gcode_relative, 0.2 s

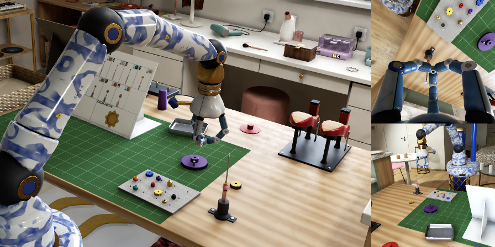R 523 -257 221, 1 0 -100, 99 -16 1, 8, tips 0 -12 131, 11 6 131, -10 6 131. Camera -620 -546 815, 87 26 -42, 32 -95 7

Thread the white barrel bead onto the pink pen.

G91 G1 X3.5 Y-42.0 Z2.2 A0.1 B-0.2 C6.8 S0.0
